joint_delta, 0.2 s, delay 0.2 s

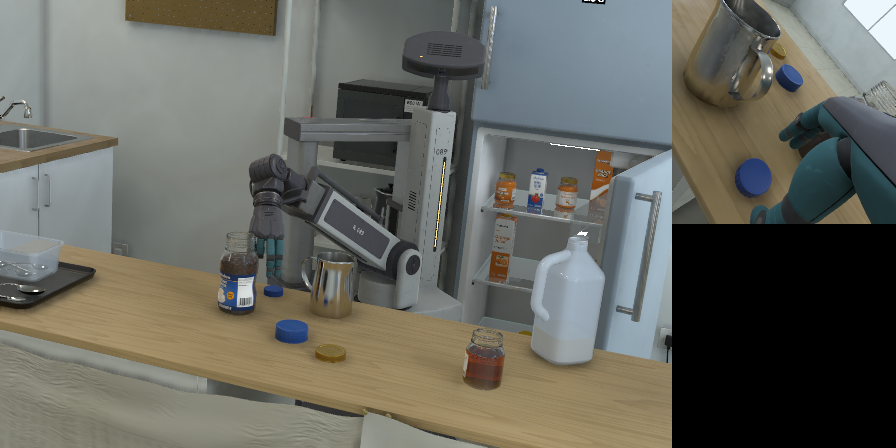R joints 72 121 35 32 -93 -42, 312 -442 60, 8 -2 -100, 94 -32 8, 72, tips 15 4 122, 23 90 122, 6 91 123, -9 31 78, -19 32 71. Torso joints 332. Camera 2077 -1174 670, -87 43 -25, 43 90 8

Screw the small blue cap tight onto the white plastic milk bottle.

R474469495455506501495t500504500i500498500m500497500r500499498l501500499
